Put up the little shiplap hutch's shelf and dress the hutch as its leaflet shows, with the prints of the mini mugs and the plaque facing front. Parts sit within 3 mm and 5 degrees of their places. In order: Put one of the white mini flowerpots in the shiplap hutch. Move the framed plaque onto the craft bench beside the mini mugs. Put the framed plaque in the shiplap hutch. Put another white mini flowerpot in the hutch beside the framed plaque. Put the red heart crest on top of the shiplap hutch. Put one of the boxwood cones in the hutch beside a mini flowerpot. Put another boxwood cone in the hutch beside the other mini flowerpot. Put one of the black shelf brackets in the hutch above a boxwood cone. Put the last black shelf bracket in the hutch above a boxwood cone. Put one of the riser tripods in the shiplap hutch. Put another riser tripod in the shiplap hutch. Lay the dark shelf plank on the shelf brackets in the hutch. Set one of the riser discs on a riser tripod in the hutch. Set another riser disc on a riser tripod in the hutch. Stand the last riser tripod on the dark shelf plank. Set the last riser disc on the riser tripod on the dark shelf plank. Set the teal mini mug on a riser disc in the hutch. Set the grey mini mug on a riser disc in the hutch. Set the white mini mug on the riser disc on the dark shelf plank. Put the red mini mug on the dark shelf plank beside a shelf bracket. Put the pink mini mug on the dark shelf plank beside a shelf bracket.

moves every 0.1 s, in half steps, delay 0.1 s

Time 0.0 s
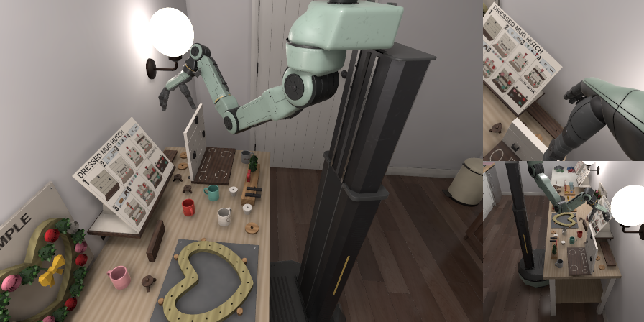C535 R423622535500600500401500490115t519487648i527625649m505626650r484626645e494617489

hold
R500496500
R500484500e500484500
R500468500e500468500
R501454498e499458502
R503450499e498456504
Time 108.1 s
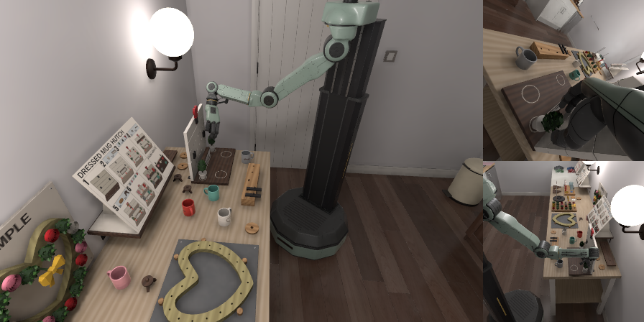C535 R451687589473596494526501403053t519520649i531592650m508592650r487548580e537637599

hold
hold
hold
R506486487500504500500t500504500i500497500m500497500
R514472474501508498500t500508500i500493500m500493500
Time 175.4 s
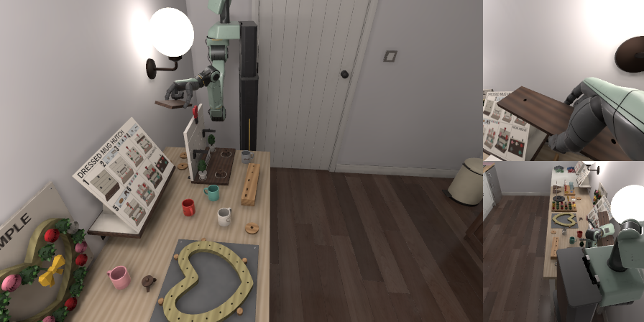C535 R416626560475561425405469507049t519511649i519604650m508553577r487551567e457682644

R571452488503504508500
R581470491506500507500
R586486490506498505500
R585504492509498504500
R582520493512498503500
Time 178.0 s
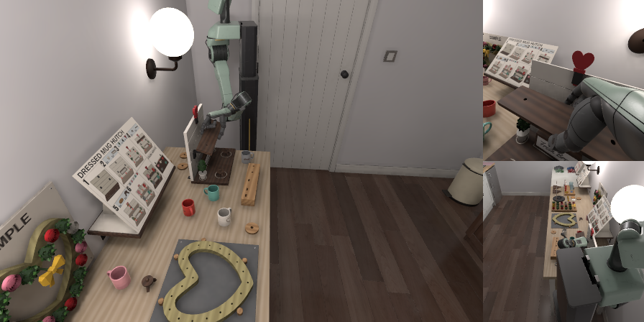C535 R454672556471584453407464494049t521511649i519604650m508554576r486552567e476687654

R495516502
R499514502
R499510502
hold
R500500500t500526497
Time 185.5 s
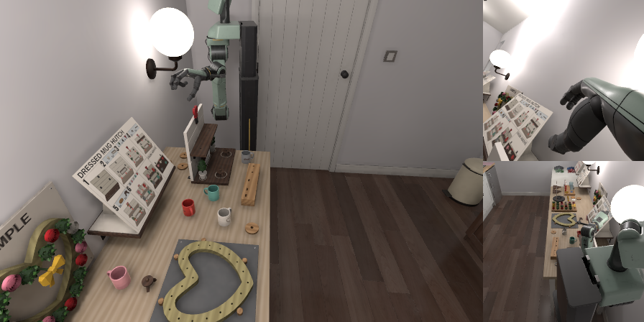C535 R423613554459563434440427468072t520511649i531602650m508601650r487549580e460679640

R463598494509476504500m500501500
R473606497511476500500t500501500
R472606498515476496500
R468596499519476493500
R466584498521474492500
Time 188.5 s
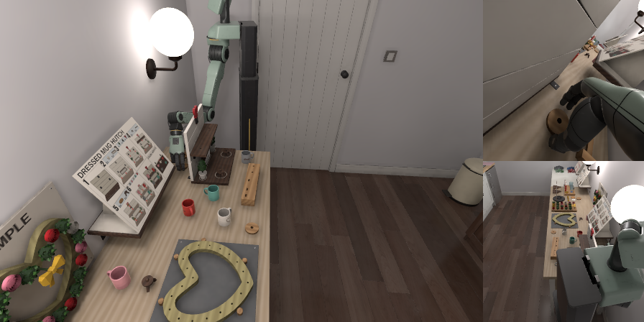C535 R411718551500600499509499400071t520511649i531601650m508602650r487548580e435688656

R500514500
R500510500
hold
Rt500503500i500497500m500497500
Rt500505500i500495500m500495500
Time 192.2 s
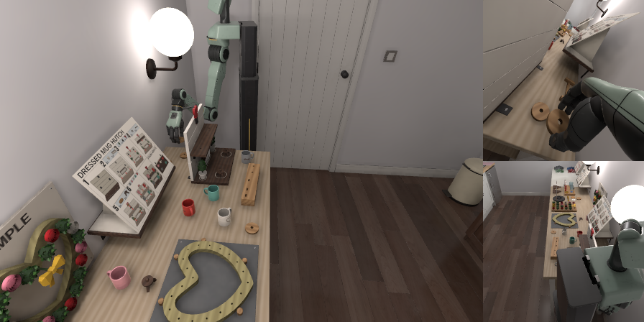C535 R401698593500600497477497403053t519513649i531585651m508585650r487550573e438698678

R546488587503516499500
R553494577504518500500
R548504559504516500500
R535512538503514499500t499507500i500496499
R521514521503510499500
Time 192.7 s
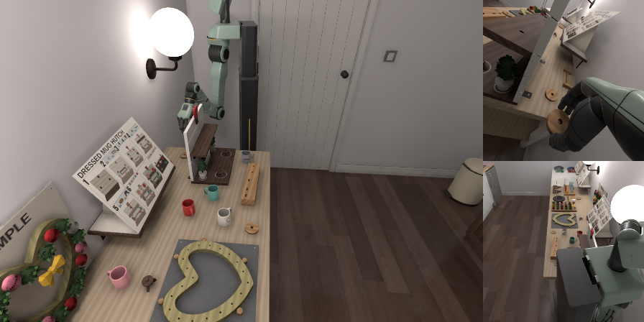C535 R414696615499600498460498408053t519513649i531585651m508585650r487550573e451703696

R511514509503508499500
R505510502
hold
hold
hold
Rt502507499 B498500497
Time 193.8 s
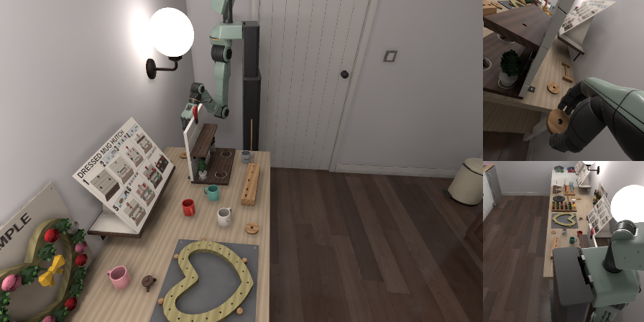C535 R417699620500600499451499413053t519513648i531585650m508585650r487550573e459704700

R498500499 B457502445
B453502443
B452503441
B453503440
R500500500 B455502444
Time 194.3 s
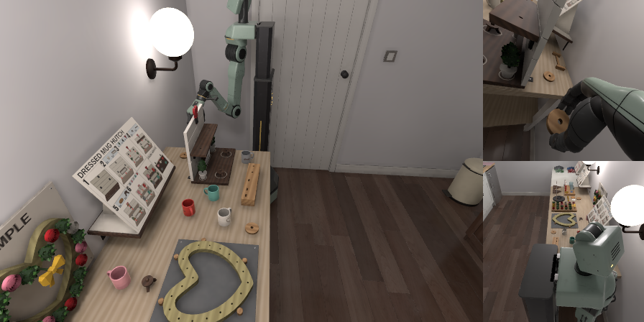C535 R424698635499600499434499425053t519513648i531585650m508585650r487550573e482704704

R498500499500502500500 B459502450
B465502455
R500500500 B472501464
B479501475
R498502499 B487501485
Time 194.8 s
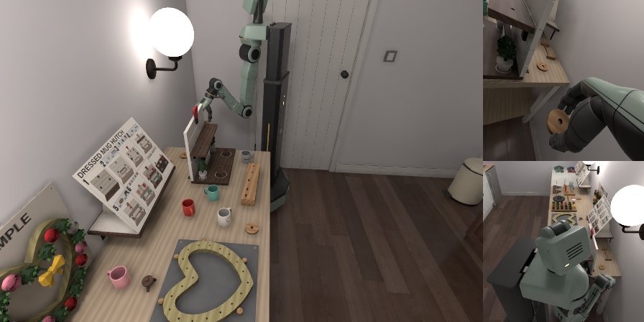C535 R432698646499600499421498439053t519513648i531585650m508585650r487550573e502704703

R499502497500498500500 B494501496
B489500510
B476500524
B464499535
B459499540
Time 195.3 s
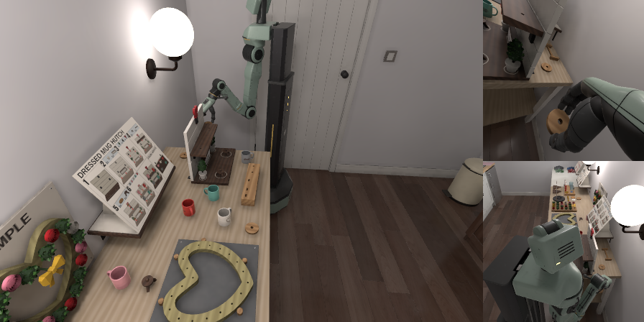C535 R442699640499600499422499437053t519513648i531585650m508585650r487550573e514704697

B462499537
B473500527
B488500513
hold
hold
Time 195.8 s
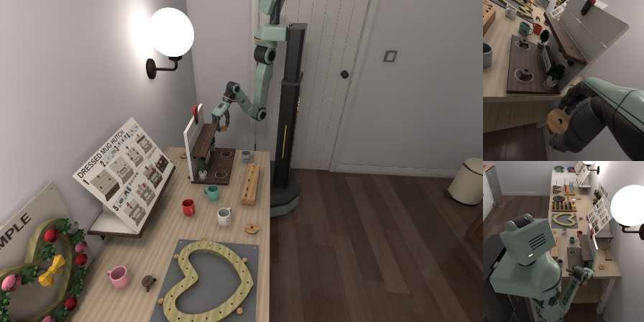C535 R463698626498600499429498430053t519513648i531585650m508585650r487550573e526704691

hold
hold
Rt500506500
hold
hold
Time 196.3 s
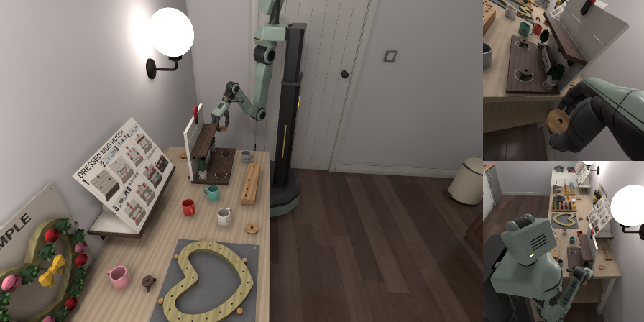C535 R463698626499600499429498430053t519513648i531585650m508585650r487550573e526704691

hold
hold
R504500495500502500500
R509502489502504501500
R519504478501508503500
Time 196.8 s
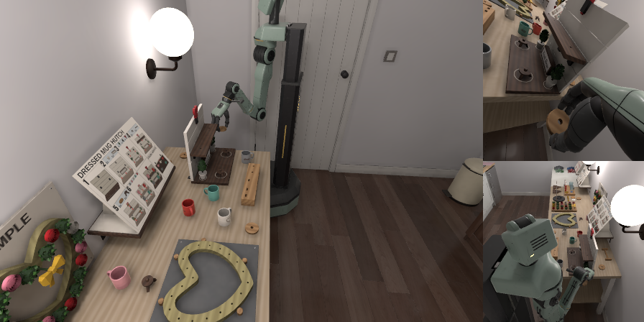C535 R463699626499600499428499431053t519513648i531585650m508585650r487550573e526704691

R526506466501510503500
R535508452503514503500
R541508444503516503500
R544508437503518503500
R542506427502520505500
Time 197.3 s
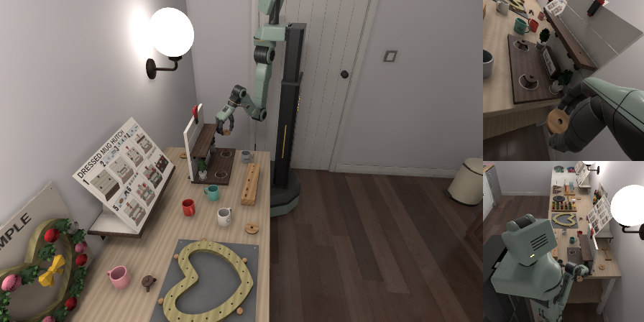C535 R471700616496600502421498439053t519513648i531585650m508585650r487550573e527704688

R541506420500520504500
R534502410500522504500
R527498402500524504500
R517494396499526502500
R506492395499524502500
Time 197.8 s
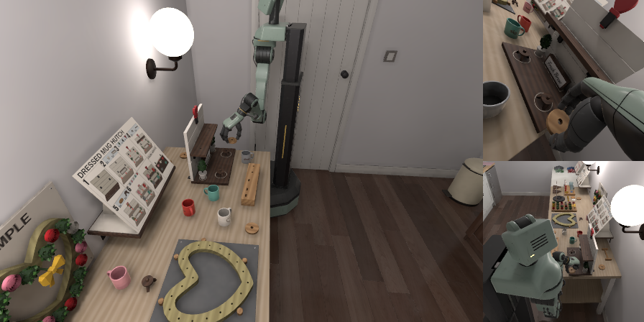C535 R481701592492600505409494458053t519513648i531585650m508585650r487550573e527700670

R498492394497524503500
R492494396495524502500
R488494400495522502500
R486496404495522502500
R484498409495520502500
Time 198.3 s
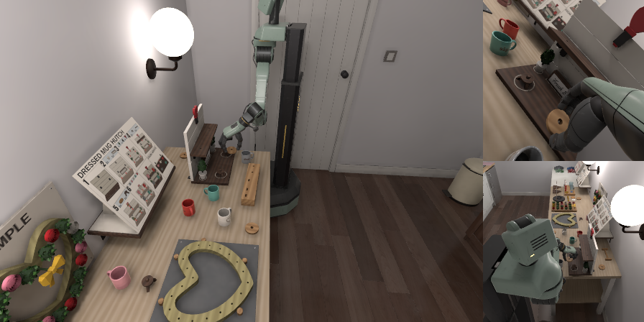C535 R480700563491599505402492481053t519513648i531585650m508585650r487550573e525688643

R482500415493518501500
R480504423493516501500
R480506434493514501500
R479508440493512501500
R476512445494512499500
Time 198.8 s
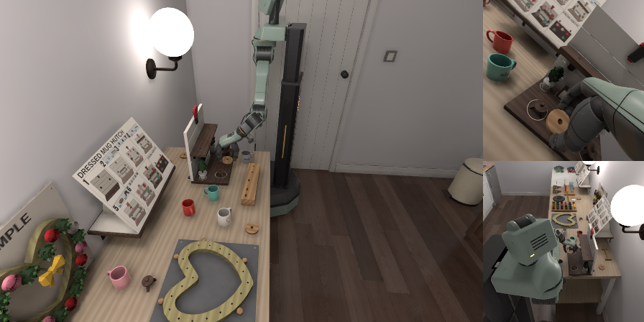C535 R475701538490599503401490501053t519513648i531585650m508585650r487550573e522668621

R473514453496512498500
R474514466496508498500
R474510484
R476508500
hold
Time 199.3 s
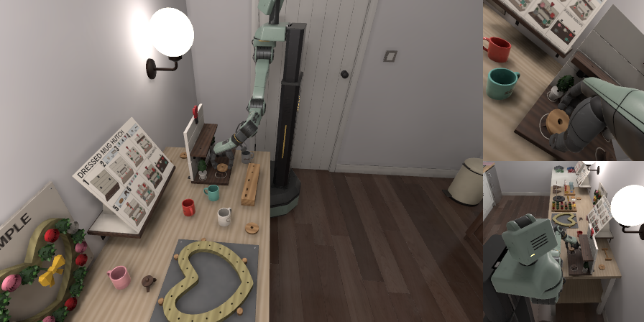C535 R469704528491600502401491508053t519513648i531585650m508585650r487550573e519658614

hold
R500500500499500502500
hold
hold
R500502500498500499500
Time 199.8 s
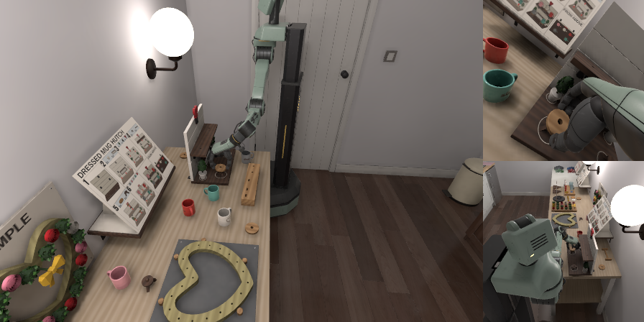C535 R467704529490600501401490508053t519513648i531585650m508585650r487550573e518659614

R500506500497502497500
R499510502498502495500
R497512501499500493500
R497514501500500491500
R495514502500500491500
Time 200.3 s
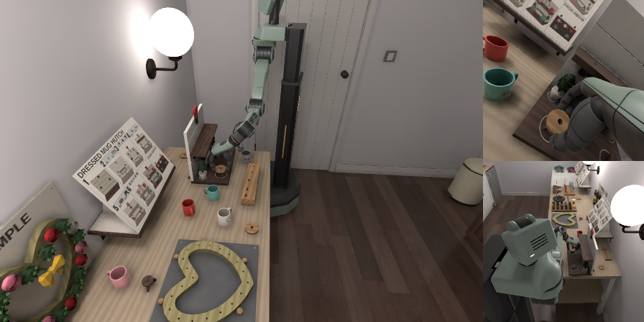C535 R467707529495600499401495509053t519513648i531585650m508585650r487550573e517659615

hold
R499502502499500497500
hold
hold
Rt500505500i499497499m500499500
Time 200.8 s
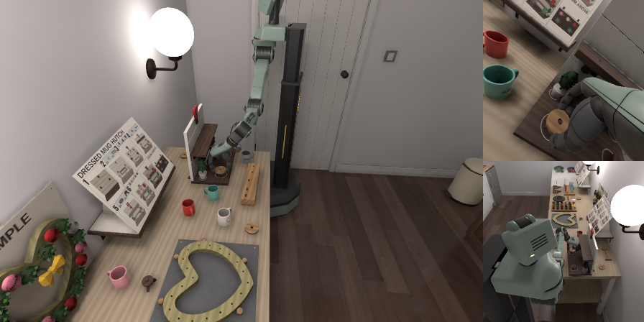C535 R467708529499600499400499509054t519512648i531586650m508585650r487550573e516659615

Rt500502500i500499500
Rt500499500i500501500m500501500
hold
Rt500499500i500501500m500501500
Rt500499500i500501500m500501500
Rt500496500i500503500m500503500
Rt500495500i500508500m500509500r500500502
Rt500493500i500514500m500515500r500499504
Rt500496500i500512499r500499505
Rt500499500r500499504
R500498500t500502500
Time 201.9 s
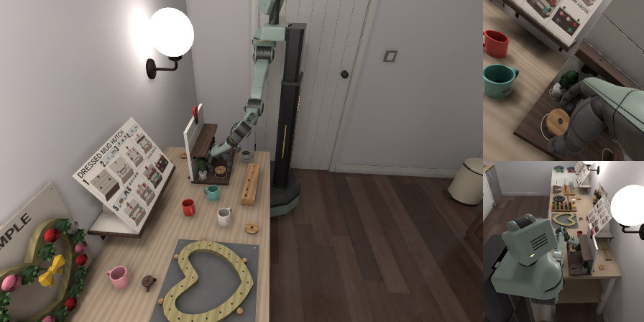C535 R467708529499600499400499509077t519505648i531600650m508601650r487548578e516659615

Ri499502500m500502500
R506490501500500504500r500500501
R513480499500500509500t501502500
R525476498t501502500i500501500
R532478497500500504500
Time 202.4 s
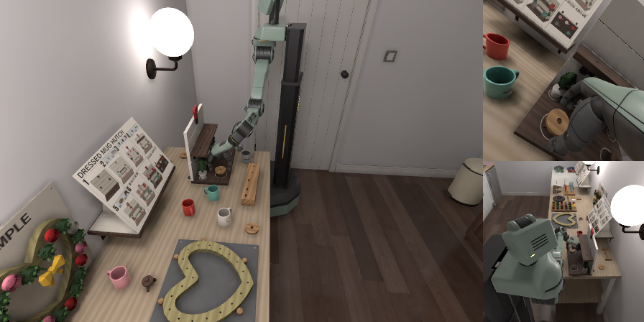C535 R468706529495600499401495509077t519507648i530603650m508603650r487548580e517660615

R522486499
R506496501500500500500t500501500
hold
hold
R514486502500494504500t500502500i500498500m500498500
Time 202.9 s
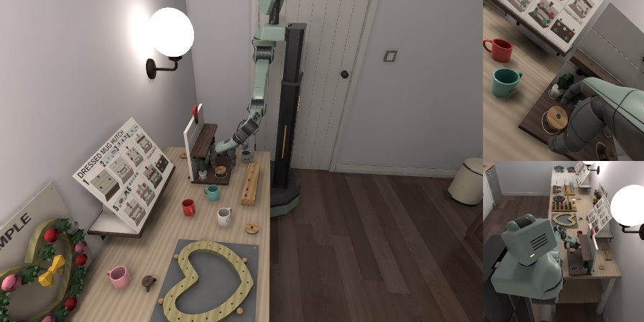C535 R472703528494600499401494509075t520509648i530603650m508603650r487548580e520660615

R530470507502488510500t500505500r500500499
R540448514504484515500t500502500m500499500r500501500
R539426520504478520500r500500501
R526410525506476520500r500500501
R509402528506476520500
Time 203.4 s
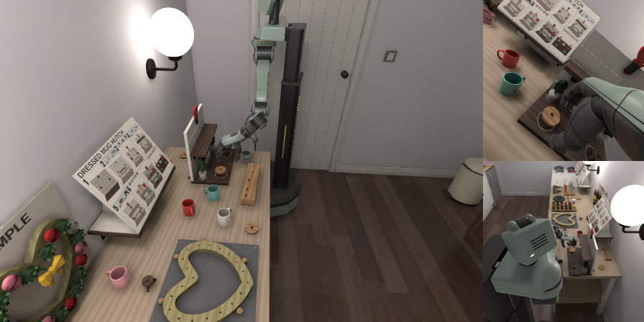C535 R480691531483598499402483496071t520512648i530601650m508601650r487549580e526666619

R498400530504476520500
R486400531505476518500
R476402533505476518500
R467404533503478517500
R459406536503478517500
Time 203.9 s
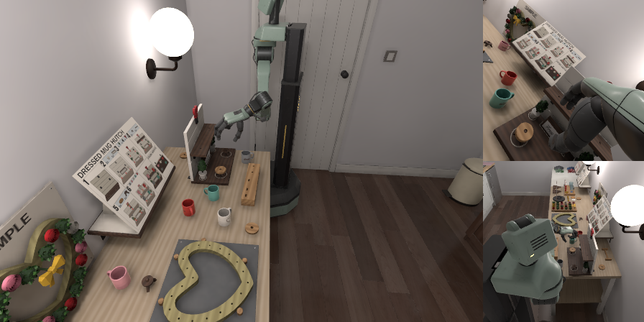C535 R478664539466594497410466472071t520511648i530601650m508602650r487548580e528671623

R452410538504480515500
R446416537504480515500
R441422539502480514500
R435430543503480512500
R426436543505478513500
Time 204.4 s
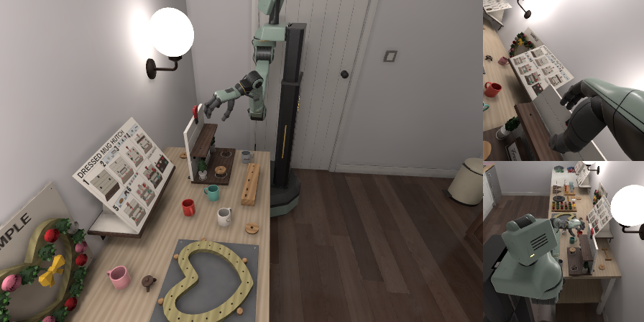C535 R463639550454588491424455454071t520511648i530601650m508602650r487548580e520670623

R418448544507478514500
R413464546508478512500
R410486549508476510500
R409506551509476509500
R413530551510476502500
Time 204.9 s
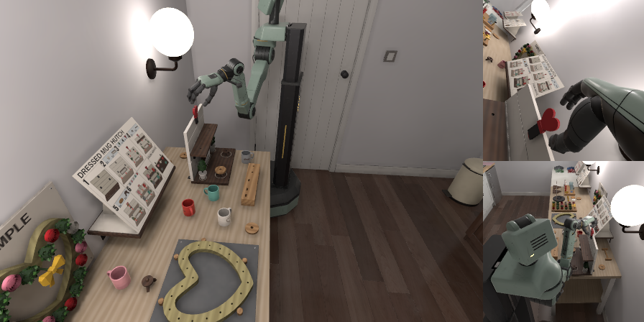C535 R438627563446583486444452433071t520511648i530601650m508602650r487548580e497670631

R419550547511476500500
R431568546511476496500
R443580544510476492500
R453588540509478489500
R464594536509478484500
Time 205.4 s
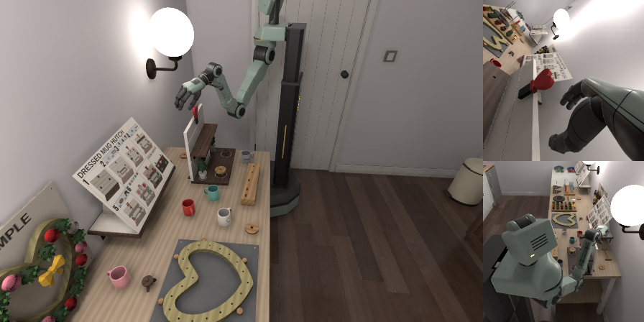C535 R420642575451585483459460418071t520511648i530601650m508602650r487548580e486677646

R472598529510478483500
R476600524510478483500
R480602520511480481500
R483602514511480481500
R483604508512480479500
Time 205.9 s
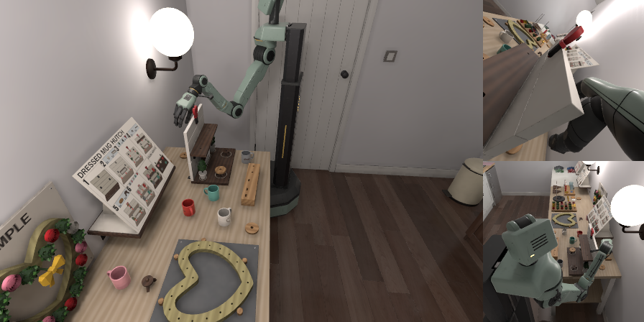C535 R412673583471594484474476407071t520511648i530601650m508602650r487548580e483683661

R484604502512482479500
R485604493514484480500
R487602485514484480500
R490588482512488483500
R495570482510490487500
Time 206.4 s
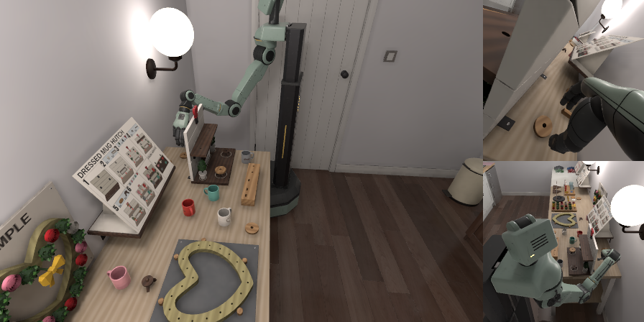C535 R409702582493600493487493401071t520511648i530601650m508602650r487548580e478679661

R497550483507494490500
R499534487505496494500
R501516492
R501502498500500500500
hold
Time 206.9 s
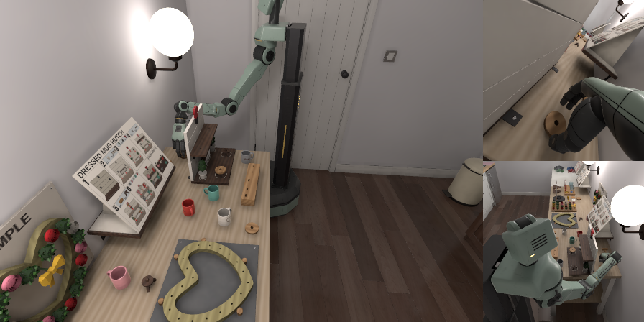C535 R409713579500600499492499400071t520511648i530601650m508602650r487548580e475676658

hold
R500512500
R498522499
R500526500
R500524500
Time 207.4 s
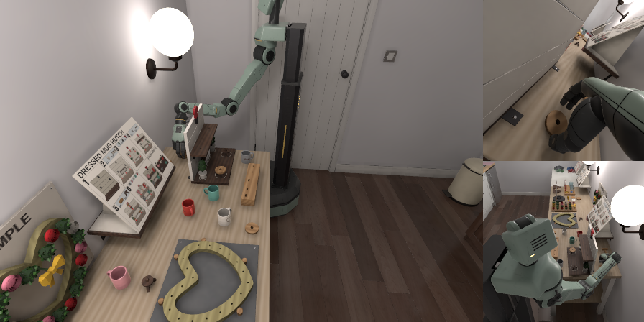C535 R409715579500600499491499400071t520511648i530601650m508602650r487548580e475676658

R500520500
R500514500
hold
hold
Rt499504500i500496500m500496500
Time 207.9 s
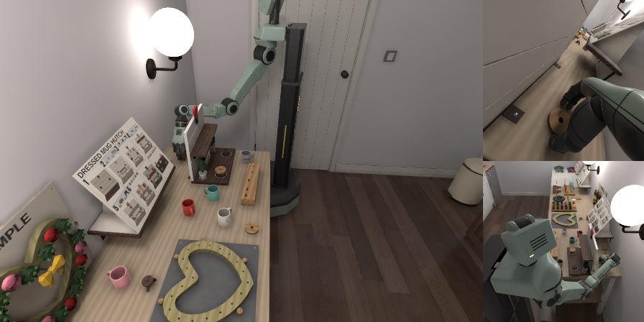C535 R408719579500600499491499400072t520511648i530601650m508602650r487548580e475676658

R501510503t499506500i500495500m500495500
Ri500495500
Ri500495500m500495500
Rt500506500i500495500m500495500
Ri500495500m500495500
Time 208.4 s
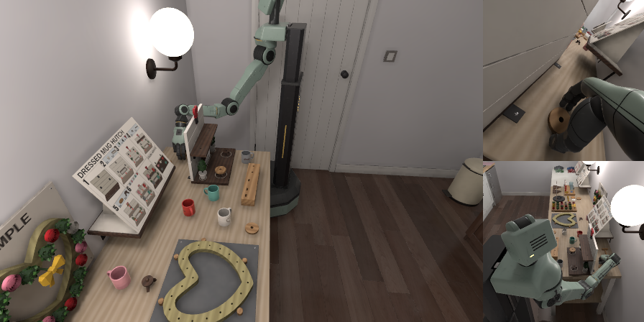C535 R409719579500600499491499400064t520512648i530594650m508596650r487548580e475676658

Ri500495500m500495500
Ri500496500m500495500
Rt500506500i500495500m500495500
Rt500507500i500496500m500495500
Ri500496500m500495500
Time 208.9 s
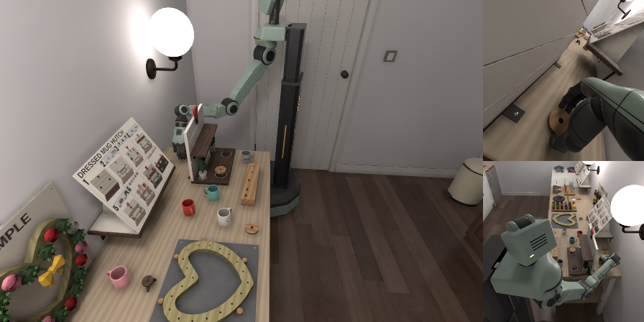C535 R408719579500600499491499400057t520513648i530588650m508588650r487548580e475676658

Ri500495500m500495500
Rt500502500m500501500
Rt500506500i500499500m500499500r500500499
Rr500500497
Rt500508500m500497500r500500496
Ri500499500
Rr500500497
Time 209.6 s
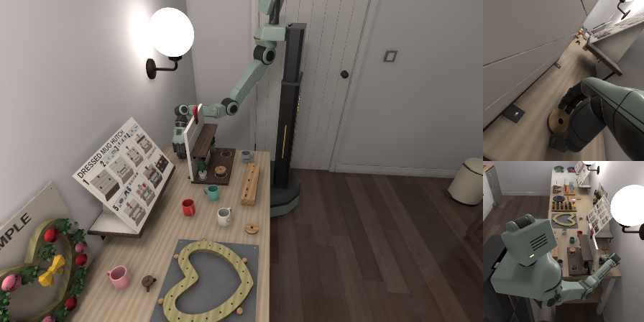C535 R408719579500600499491499400055t520513649i531587650m508587650r487548578e475676658

hold
R500506500i500498499m500498499r500501497
R500498500
R500488504
R500474515
R501466538
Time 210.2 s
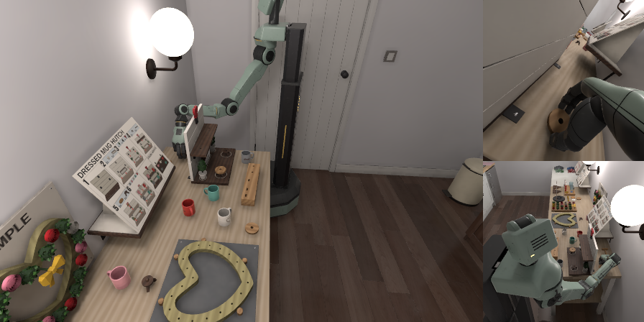C535 R408718579500600499491499400054t520514649i531587650m508587650r487549573e476677659

R502464564500502500500
R508468585
R518472596
R529476596
R541480593
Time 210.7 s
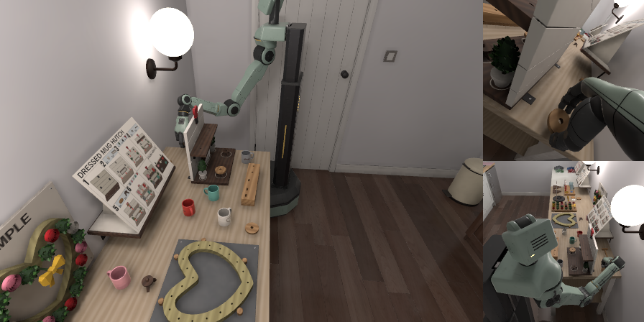C535 R411708601499600498490498400054t520514649i531587650m508587650r487549573e481685671

R553484587
R561486583
R572490574
R580494565
R587498555
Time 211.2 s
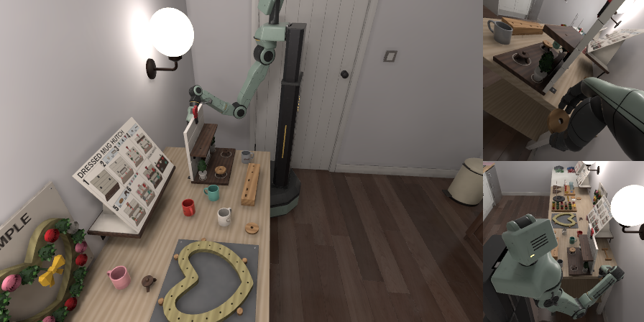C535 R426704621499600498490498401054t520514649i531587650m508587650r487549573e491694681

R588504542
R578510531501500498500
R562514519
R542516510
R523518504
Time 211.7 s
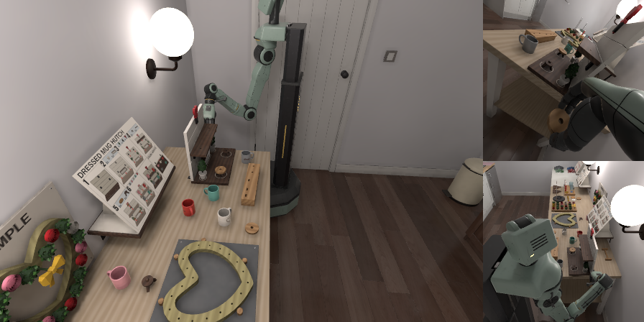C535 R449706632499600498490498401054t520514649i531587650m508587650r487549573e512702690

R511514500
R504506500501500498500
hold
R500500500
hold
B499500499
